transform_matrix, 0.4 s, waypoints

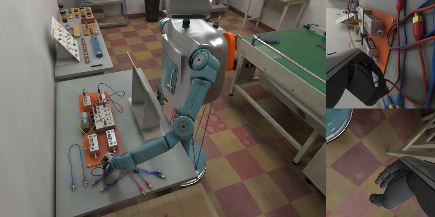R -22 -415 523, -68 -22 -70, 73 -11 -67, 25, tips 15 27 124, 21 67 125, 4 67 126. L 592 319 843, 65 0 -76, 0 100 0, 0, tips 18 -39 106, 19 -52 108, 6 -44 64. Base. Camera 533 984 1795, -27 -70 -67, -94 34 2
right matrix: -0.072 0.731 -0.678 -0.022 0.969 -0.110 -0.221 -0.415 -0.236 -0.673 -0.701 0.523; gripper: 0.025; thumb: 0.015 0.027 0.124; index: 0.021 0.067 0.125; middle: 0.004 0.067 0.126
left matrix: -0.761 0.000 0.648 0.592 0.002 1.000 0.002 0.319 -0.648 0.003 -0.761 0.843; gripper: 0.000; thumb: 0.018 -0.039 0.106; index: 0.019 -0.052 0.108; middle: 0.006 -0.044 0.064
base: 0.000 0.000 0.000

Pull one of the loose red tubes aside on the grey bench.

right middle: 0.004 0.067 0.125
left matrix: -0.743 0.000 0.669 0.585 0.001 1.000 0.001 0.320 -0.669 0.002 -0.743 0.824; gripper: 0.002; thumb: 0.018 -0.032 0.107; index: 0.018 -0.061 0.107; middle: 0.006 -0.044 0.070
